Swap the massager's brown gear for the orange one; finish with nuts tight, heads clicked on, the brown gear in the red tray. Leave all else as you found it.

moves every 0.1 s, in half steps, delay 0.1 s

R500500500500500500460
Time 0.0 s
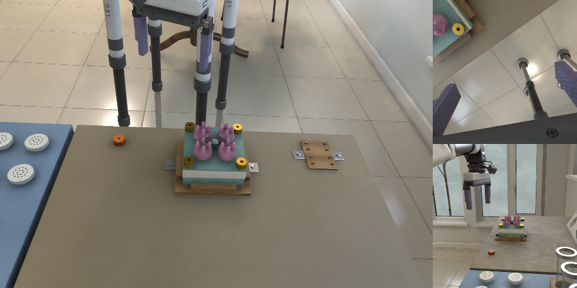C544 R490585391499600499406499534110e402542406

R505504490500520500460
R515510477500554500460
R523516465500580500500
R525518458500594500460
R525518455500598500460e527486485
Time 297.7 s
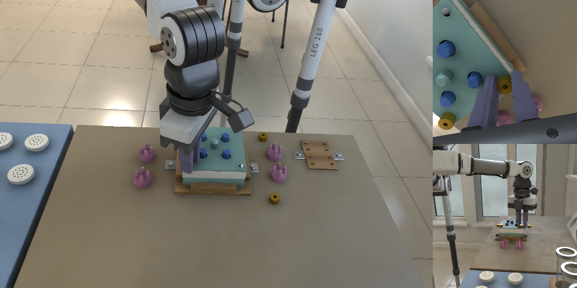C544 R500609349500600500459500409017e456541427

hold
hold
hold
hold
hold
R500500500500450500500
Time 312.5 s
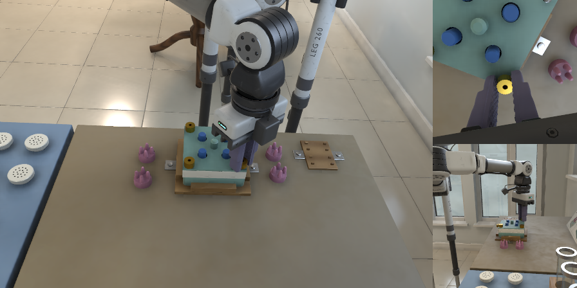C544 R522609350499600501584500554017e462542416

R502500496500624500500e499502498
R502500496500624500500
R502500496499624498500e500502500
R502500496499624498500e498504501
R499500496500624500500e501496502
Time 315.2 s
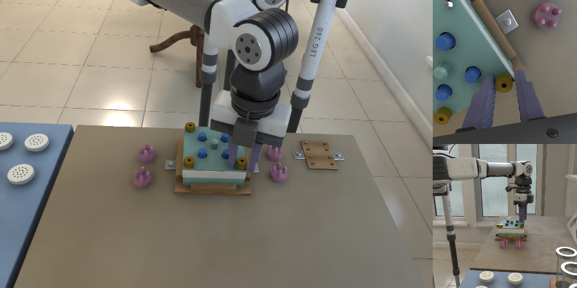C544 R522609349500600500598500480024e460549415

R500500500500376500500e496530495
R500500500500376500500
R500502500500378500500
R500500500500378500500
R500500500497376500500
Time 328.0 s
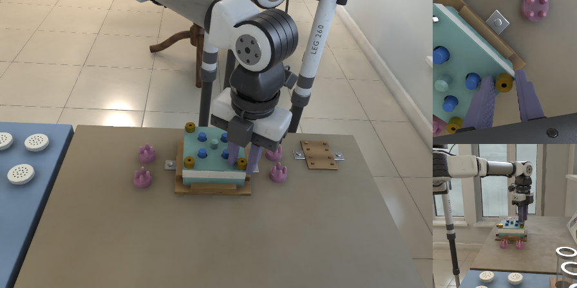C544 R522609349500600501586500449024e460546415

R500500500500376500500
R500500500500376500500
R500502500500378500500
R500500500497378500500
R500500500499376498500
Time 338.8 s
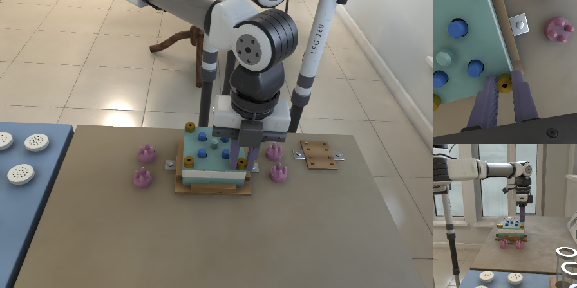C544 R522609349500600500600500491017e460548415

R502500499500614500500
R502500499500610500500
R503500500502584499500
R503500500502558499500
R503500500500544500500
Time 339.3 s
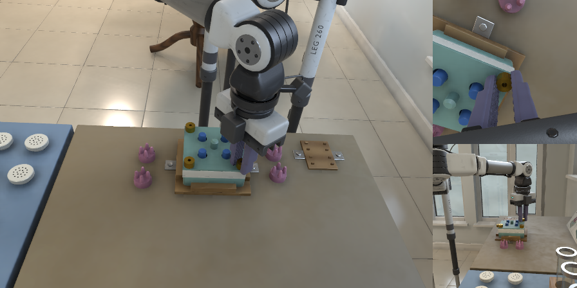C544 R522609349500600500558500419016e461544415

R500500500500484500500
hold
R499500498500480500500
hold
hold
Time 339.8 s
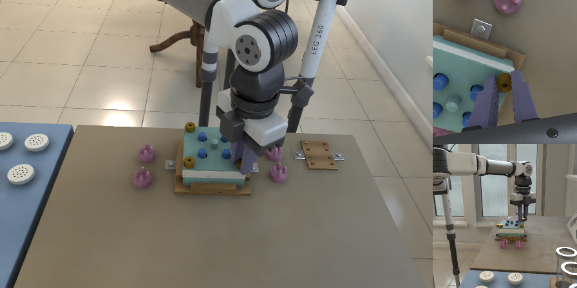C544 R522609349500600501557501418016e461543415

R502500499500500500510
R502500499500500500509
hold
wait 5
R498486501
R500474503500494500500
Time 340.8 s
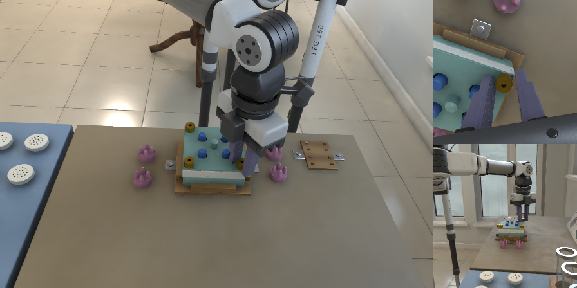C544 R522609349500600501557501418025e461543415

R503464510500474500500
R509468523499448498503
R519478541499422498500
R524492556498406501500
R526500562498400501500e483526517
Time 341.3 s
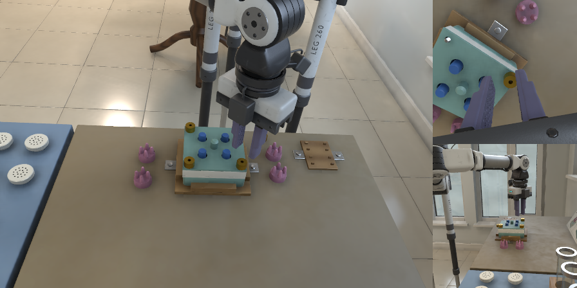C544 R524602354500600500581500442028e460542418

R527502563500398500500e485532513
R529502562502396499500
R526500562500396500500
R525502560500398500500
R524506556500398500500
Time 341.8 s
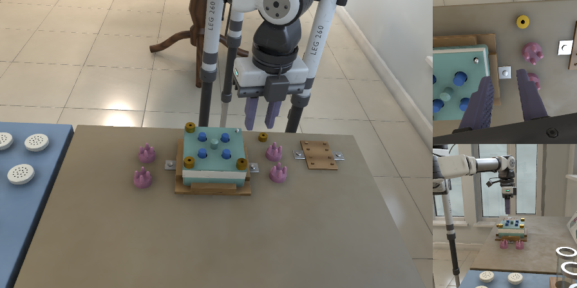C544 R531602370500600499596500529028e456548421

R522516547502398499500
R518524540502396499500
R512538529500396500500
R508546519500400500500
R505548509500414500500
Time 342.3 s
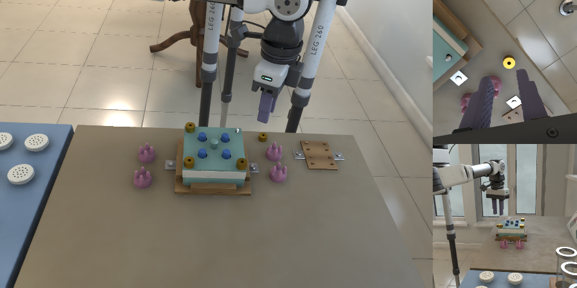C544 R536607382500600500534500594028e455558421

R501540502500432500500
R500524500500462500500
R500508500500486500500
hold
hold
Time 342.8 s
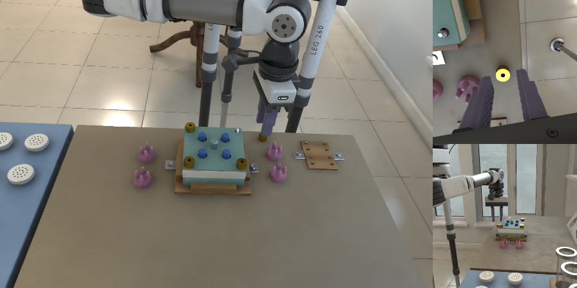C544 R537615383500600500485500599028e455565421

R500516500
R502532499
R502538496e502526499
R502532496
R502518499
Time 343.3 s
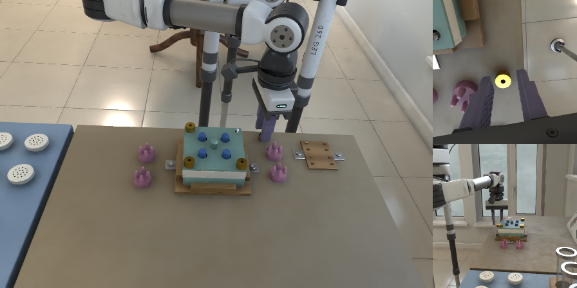C544 R537620382500600500485500599028e455568420

R500506500
hold
R500500500500500500483
hold
hold
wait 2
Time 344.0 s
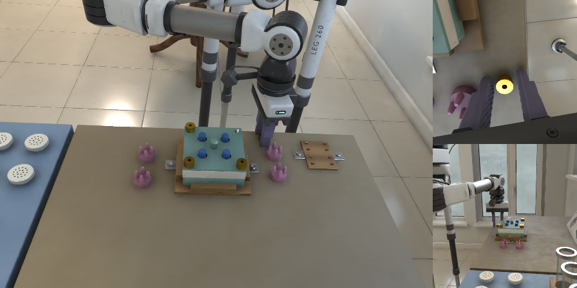C544 R537623382500600500485500599028e455570420

hold
hold
hold
R500490500
R500478500500494500500
R500460500500462500500
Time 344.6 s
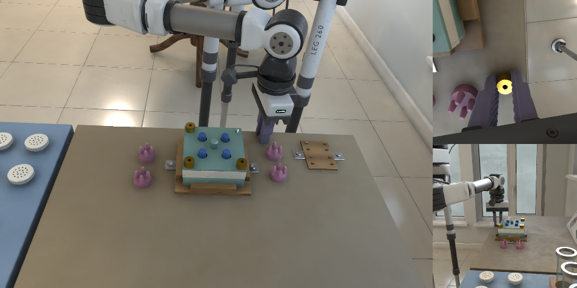C544 R537621382500600500485500599016e455569420

R500446500500426500500
R499438498500406500500
R495440497500402500500e500454503
R488450492500402500500e496462508
R478456487500402500500e494458518
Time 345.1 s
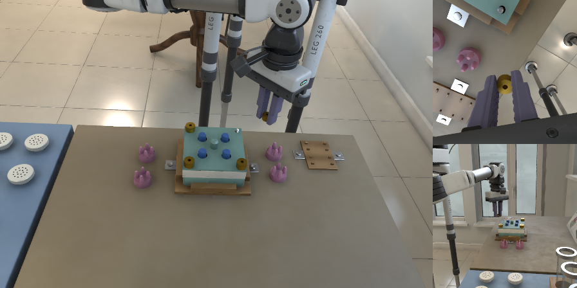C544 R536607382500600500425500566016e455562420

R469468482500402500500e491476523
R460474474499402498500e490470532
R451482471499402498500e490484532
R450484469498404501500
R457488474498416501500
